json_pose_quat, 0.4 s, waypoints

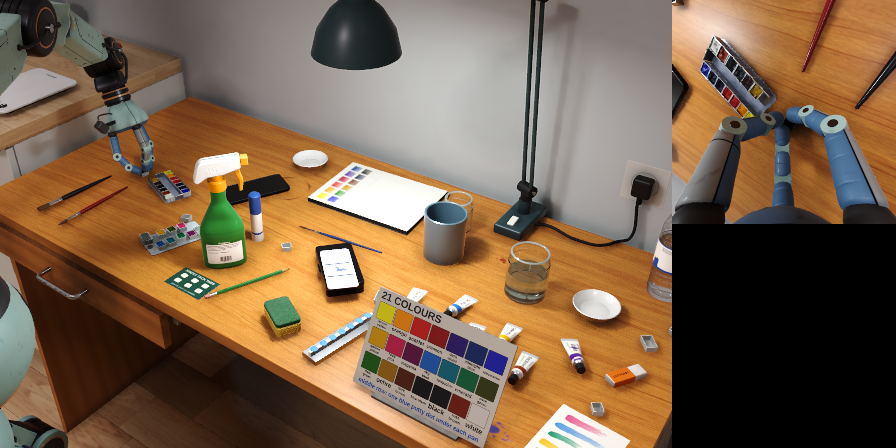R 552 197 773, -9 -40 -91, 19 89 -41, 8, tips 0 -9 145, 13 4 146, -13 5 146. Base. Camera -443 -1009 1615, 68 47 -56, 56 -83 -1
{"arm": {"position": [0.552, 0.197, 0.773], "rotation": [0.023, -0.100, -0.973, 0.208], "gripper": 0.008, "thumb": [0.000, -0.009, 0.145], "index": [0.013, 0.004, 0.146], "middle": [-0.013, 0.005, 0.146]}, "base": [0.000, 0.000, 0.000]}

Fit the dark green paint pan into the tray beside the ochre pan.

{"arm": {"position": [0.552, 0.197, 0.787], "gripper": 0.000, "index": [0.005, 0.003, 0.143], "middle": [-0.005, 0.004, 0.143]}}
